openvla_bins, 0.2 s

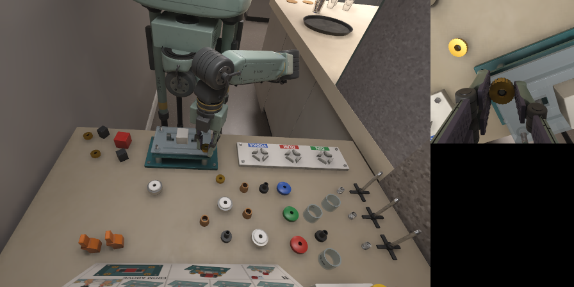R -27 6 645, -9 68 73, -93 -32 18, 26. Base. Camera 571, 9 -68 -73

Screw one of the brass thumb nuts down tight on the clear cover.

128 127 127 132 97 94 88 128 128 128
